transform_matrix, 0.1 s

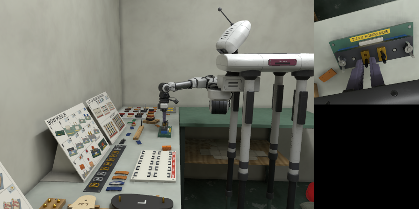R 575 -193 87, 0 0 -100, 0 100 0, 14. Base. Camera 481 1518 516, 8 -98 -18, -100 -8 -1
matrix: -1.000 -0.001 0.003 0.575 -0.001 1.000 0.001 -0.193 -0.003 0.001 -1.000 0.087; gripper: 0.014
base: 0.000 0.000 0.000

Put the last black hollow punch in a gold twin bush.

matrix: -1.000 0.000 0.003 0.578 0.000 1.000 0.001 -0.195 -0.003 0.001 -1.000 0.108; gripper: 0.022
